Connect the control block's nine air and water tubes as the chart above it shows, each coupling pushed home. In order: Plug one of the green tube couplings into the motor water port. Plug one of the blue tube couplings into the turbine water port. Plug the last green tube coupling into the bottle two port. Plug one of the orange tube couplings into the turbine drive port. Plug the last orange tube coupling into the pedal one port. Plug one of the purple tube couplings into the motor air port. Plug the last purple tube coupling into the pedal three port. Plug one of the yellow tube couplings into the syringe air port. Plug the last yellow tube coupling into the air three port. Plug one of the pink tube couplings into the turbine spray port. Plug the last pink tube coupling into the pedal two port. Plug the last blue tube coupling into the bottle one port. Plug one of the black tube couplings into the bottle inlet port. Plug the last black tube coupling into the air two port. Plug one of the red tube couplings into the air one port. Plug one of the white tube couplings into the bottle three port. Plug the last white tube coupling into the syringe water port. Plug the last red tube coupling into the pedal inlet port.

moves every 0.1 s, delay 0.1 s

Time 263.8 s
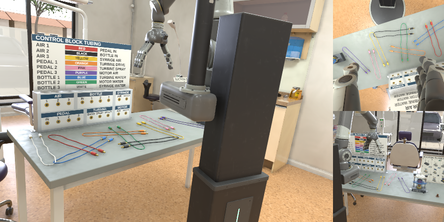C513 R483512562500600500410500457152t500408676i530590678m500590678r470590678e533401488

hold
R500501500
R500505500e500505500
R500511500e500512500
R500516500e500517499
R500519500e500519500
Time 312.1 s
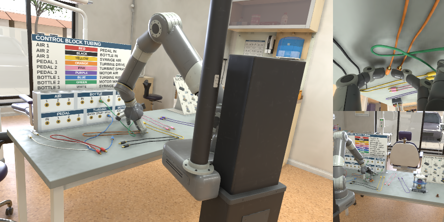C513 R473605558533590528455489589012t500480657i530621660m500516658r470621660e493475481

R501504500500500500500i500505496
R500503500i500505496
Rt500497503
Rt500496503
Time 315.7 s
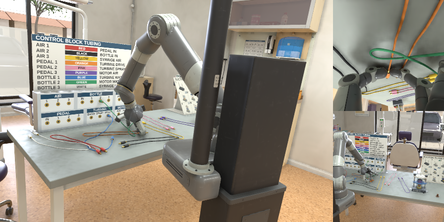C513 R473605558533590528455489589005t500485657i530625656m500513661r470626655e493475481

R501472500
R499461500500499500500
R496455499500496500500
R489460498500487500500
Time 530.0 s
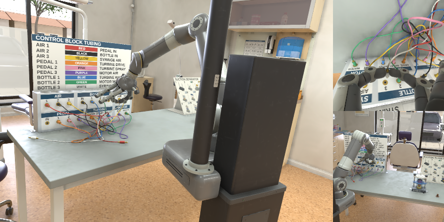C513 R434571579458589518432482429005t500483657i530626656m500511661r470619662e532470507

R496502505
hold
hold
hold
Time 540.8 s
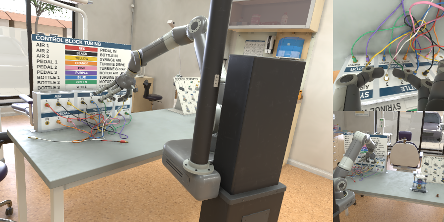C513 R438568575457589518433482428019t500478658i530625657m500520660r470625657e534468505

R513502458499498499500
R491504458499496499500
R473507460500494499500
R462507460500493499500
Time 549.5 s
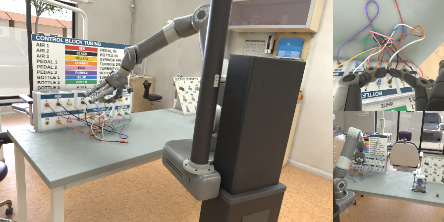C513 R430564554454588509445479419005t500483658i530626656m500512660r470618663e536463496

R536501548499504500500
R535502549499504501500
R535503549499505501500
R536505548499506501500
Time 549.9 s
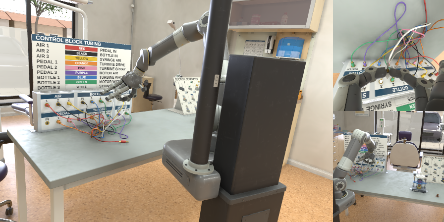C513 R447565579453588511439477424005t500483658i530626656m500512660r470618663e543467505

R535508547499506501500
R529510544499505501500
R521510539499505502500
R508509529
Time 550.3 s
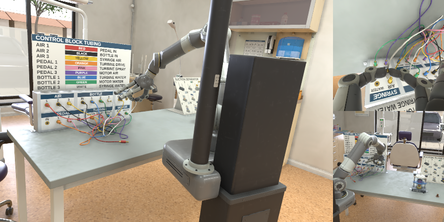C513 R458570598452587512434474430005t500483658i530626656m500512660r470618663e548474514

R498508520500502500500
R494506511
R495503505
hold
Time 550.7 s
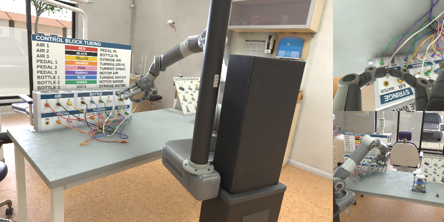C513 R456572602452587513433474430005t500483658i530626656m500512660r470618663e546479519

hold
R500500500
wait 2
R497500502
R495499505
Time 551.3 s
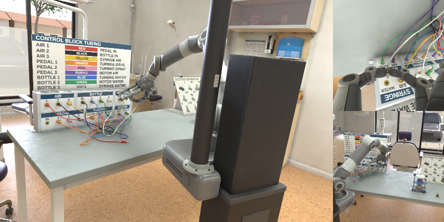C513 R456572602452587513433474430005t500483658i530626656m500512660r470618663e545479519

R492499508499502499500
R490499511
R488499511499502499500
R489500511499502499500
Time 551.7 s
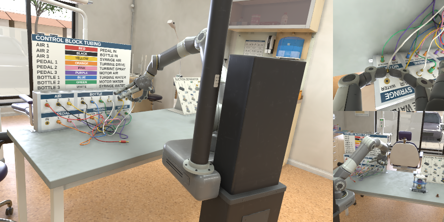C513 R452571606454588513432474432005t500483658i530626656m500512660r470618663e540482522

R490500508500501499500
R493501506
R495501505
R495501505
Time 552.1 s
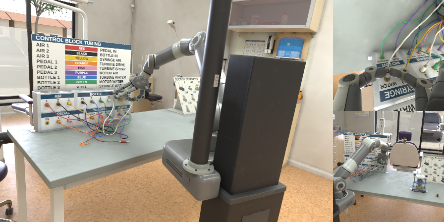C513 R448572610455588513430474433005t500483658i530626656m500512660r470618663e536485524

R494500504
R493499505
R492499506r500507494
R491499506500500500500r500505495
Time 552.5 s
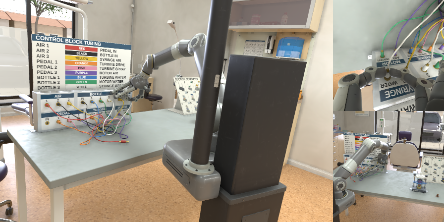C513 R447572611455588513431474432005t500483658i530626656m500512660r470619662e536487526

R489499507
R488499508r500505495
R487499508r500508492
R487499508r500510491
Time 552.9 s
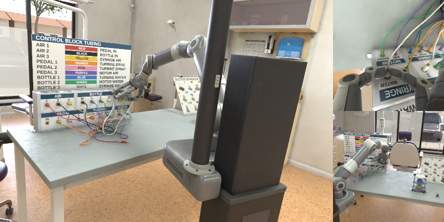C513 R446572612454588512433475430005t500483658i530626656m500512660r470621660e535489527

R488498507499504500500
hold
hold
R490500504
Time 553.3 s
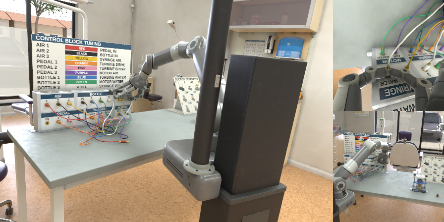C513 R446572613454588513434476429005t500483658i530626656m500512660r470628654e534490527

Rt500512493m500481488r500499501
R492500504t500504498m500493497
R494500504t500499500m500501500r500500499
R495500504t500498500m500502500r500500499
R497500503t500496500m500504500
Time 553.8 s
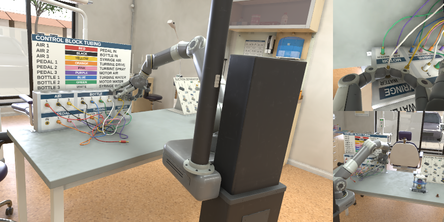C513 R445572613453588512435476428007t500483658i530626656m500513660r470627654e535490527

Rt500496500r500502499
Rt500498500
R498499502
R498498500498505500500r500499501
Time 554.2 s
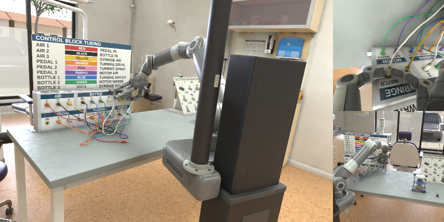C513 R446572613454588512435476428013t500480658i530626656m500516660r470629653e535490527

R500499497498504501500r500498502
R502501494498503501500
R504502494499502500500
R504502494500501500500m500501500
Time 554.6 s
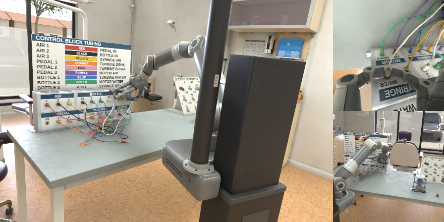C513 R447573611453587513434475429013t500480658i530626656m500516660r470627654e537488526

R502502497i500499501r500499501
R501502499500500501500t500501500r500498502
hold
hold
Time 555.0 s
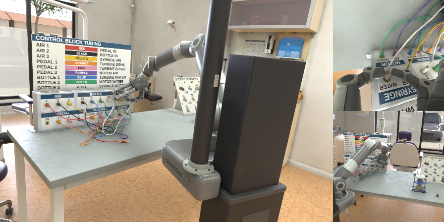C513 R447573611452587513434474429013t500480658i530625656m500517661r470626656e538487526

Rr500499501
hold
Rt500504500m500495499
R500500500t500505500
Rm500495500
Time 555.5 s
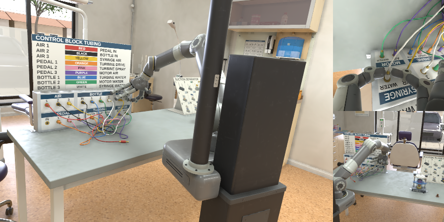C513 R447573611452587513434474429008t500483658i530625656m500514660r470625657e538487526

Rt500504500m500495500
Rt500501499i500499501m500497498r500499501
Rt500505496i500494505m500489493r500496504
Rt500510493i500493506m500482488r500493506
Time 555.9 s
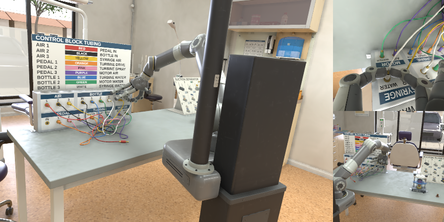C513 R447573611452587513434474429004t500485658i530624658m500512660r470624658e538487526

Rt500514492i500493506m500478486r500491507
Rt500514492i500492506m500478486r500490508
Ri500492506m500478486r500493505
Rt500515491i500492506m500476484r500497502
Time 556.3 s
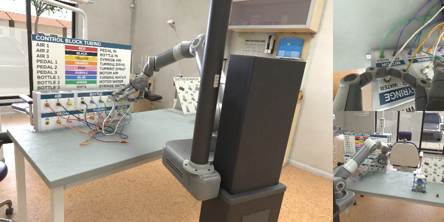C513 R447574611452587513434474429002t500486657i530614665m500510659r470611668e538487526

Rt500516490i500492505r500498501
Ri500492505r500497502
Ri500509493m500475483r500507494
Ri500514490r500511492
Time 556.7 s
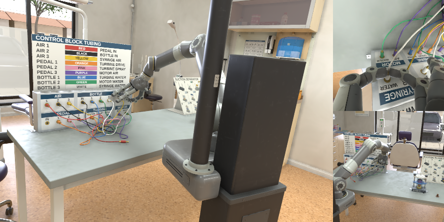C513 R447573611452587513434474429001t500486658i530607670m500510660r470609670e538487526

Ri500514490r500511491
Ri500511491r500512490
Ri500507494r500506495
Rr500506495
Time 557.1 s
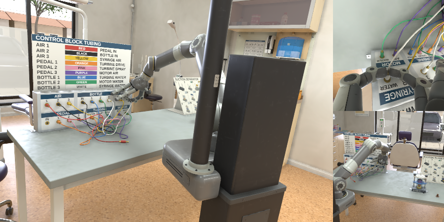C513 R447573611452587513434474429001t500486658i530624658m500510660r470620661e538487526

Rr500505495
hold
hold
hold
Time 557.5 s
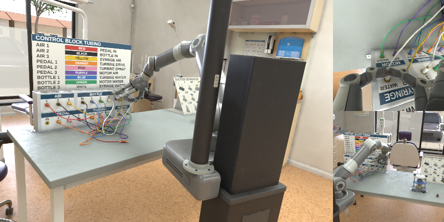C513 R447573611452587513434474429001t500486658i530626656m500510660r470621660e538487526

R498499501
R497499502
R495499503
R493499505
R492499507
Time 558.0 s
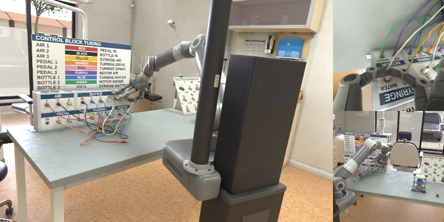C513 R447574611452587513434474430001t500486657i530626656m500510660r470621661e537488526

R491499507
R490499507
R492500506r500505495
R492499506r500505495
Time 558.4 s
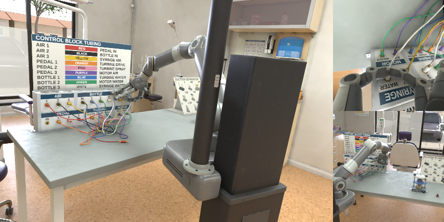C513 R446574612452587513434474429001t500486657i530626656m500510660r470621660e537489527

hold
hold
R494499504
R496499503
R497500502
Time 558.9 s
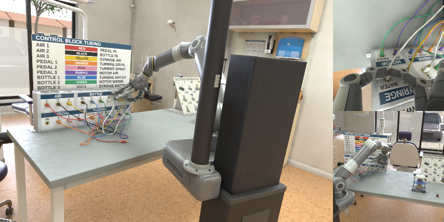C513 R446574612452587513434474429001t500486657i530626656m500510660r470621660e537488527

R499500501
hold
hold
Rt500497501i500499501m500495497r500499500
Rt500492501m500511500r500500499
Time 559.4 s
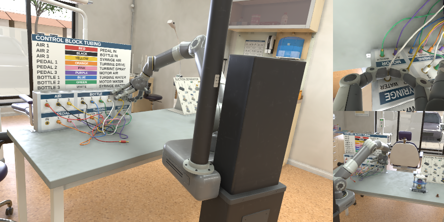C513 R446573612452587513434474429001t500486657i530626656m500510660r470620661e537488527

R499500501t500491501m500512500r500501499
Rt500492500m500513500r500506495
Rt500497500m500504501
Rt500501500m500499501r500506494
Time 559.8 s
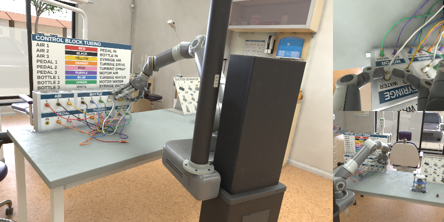C513 R446573612451586513435474429022t500477658i530625657m500522660r470622660e537488527

Rr500505495
R501497499m500497500r500505494
R504494498t500501500
R511490493r500507492
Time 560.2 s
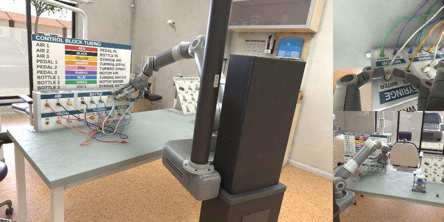C513 R447572612452587513435474429017t500479658i530625657m500519660r470623658e538487526

R517489486500501499500r500505495
R521491475500505499500r500504497
R520497466500510499500
R512503461500517499500r500501499
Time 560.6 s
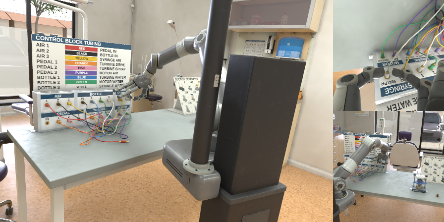C513 R454569604453587516430475433016t500479658i530625657m500518660r470625656e544475516

R504508460500524498500r500499501
R499510462500525498500
R498507469500522498500
R499506475500520498500
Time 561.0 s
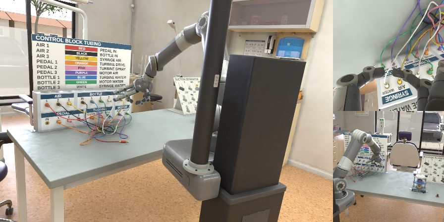C513 R456572587463587531411476460016t500479658i530625657m500518660r470625657e536463497

R497506476500519498500
R496506475500519498500e479493476
R496507475500520498500e483496481
R497508476500520497500e483498483
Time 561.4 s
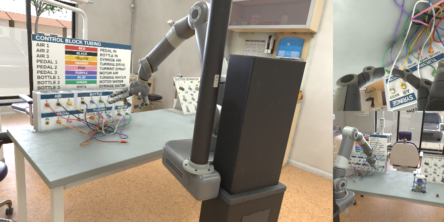C513 R456575577475588540403478489016t500479658i530625657m500518660r470625657e527460486

R496507475500520497500e483499485
R496506475500520498500e482499486
R497508471499523498500
R495511463499529498500
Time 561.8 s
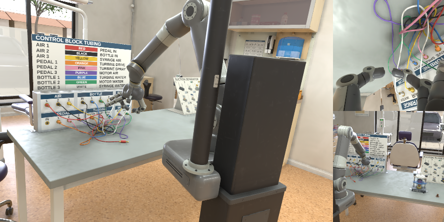C513 R455578565491589545404480520016t500479658i530625657m500518660r470625657e520459479

R494512458499533497500
R493513453498537497500
R494515449497542497500
R493516446497543497500
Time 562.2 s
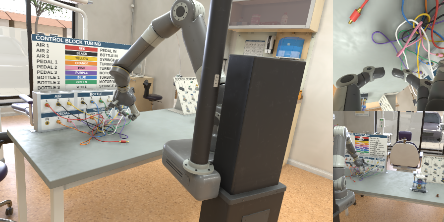C513 R454584546517590541427483566016t500479658i530625657m500518660r470625657e507463475

R493517446497542498500
R494517455497536498500
R496517465496527499500
R497514479497516500500
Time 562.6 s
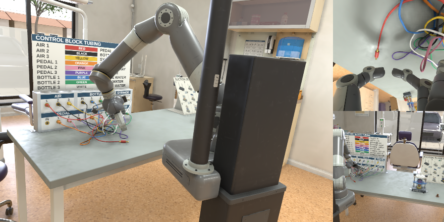C513 R452592523539590520480488597016t500479658i530625657m500518660r470625657e496469474

R498509491498507500500
R500505497
R500502499499501500500
hold
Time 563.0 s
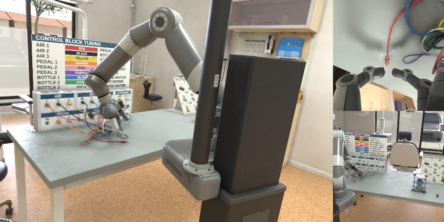C513 R452594520540590516486489598016t500479658i530625657m500518660r470625657e494471475

R500500500
R500501501
R500505501
R500511501
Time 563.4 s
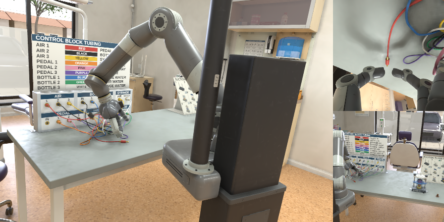C513 R452595520540590515486489598016t500479658i530625657m500518660r470625657e494472475

R500518501
R500522502500501500500
R500519501
R500514500500500500500
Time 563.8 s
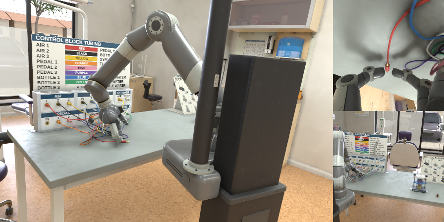C513 R452603521541590515487489599016t500479658i530625657m500518660r470625657e490476477

R500508499
R500505500
Rt500500501i500497502
Ri500497503
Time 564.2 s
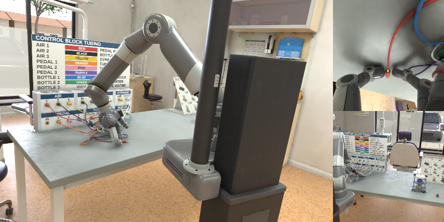C513 R452605521540590516487489599015t500480657i530627655m500518660r470625657e489476477

Ri500496503
Rt500499502i500496504
Ri500495504
hold
Rt500500502m500498500
Rt500504502i500498502m500495500
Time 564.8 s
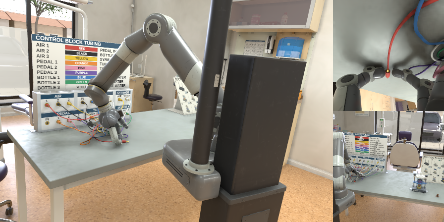C513 R452605521540590516487489599015t500480657i530626655m500518660r470625657e489476477

Rt500504501m500495500
Ri500498502m500495500
Rt500503501m500495500
Rt500498501m500498499
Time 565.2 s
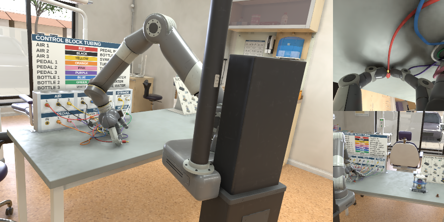C513 R451605521540590516488489599006t500484657i530627655m500513661r470625657e489476477

Rt500505497i500494505m500488493r500497502
Rt500511493i500493506m500479486r500494505
Rt500515491i500493506m500474482r500493506
Rt500515492i500493506r500492506
